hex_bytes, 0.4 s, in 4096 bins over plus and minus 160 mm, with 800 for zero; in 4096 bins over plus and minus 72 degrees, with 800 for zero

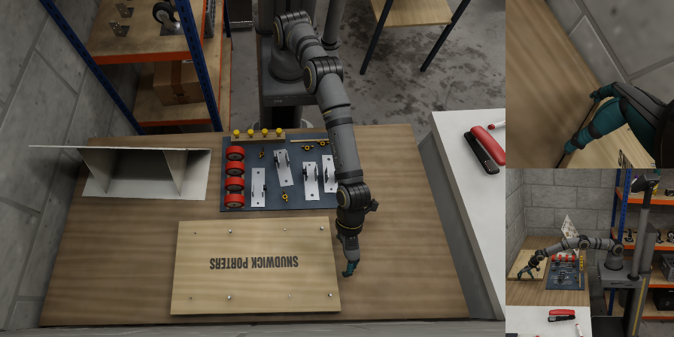R 209 852 143, -10 99 0, 11 1 -99, 81, tips 13 -10 103, 18 89 104, 3 90 105. Base. Camera 890, -5 90 44, 100 5 0

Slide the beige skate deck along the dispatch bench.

6547D28977F6803801000800800800800800800800800800800800800
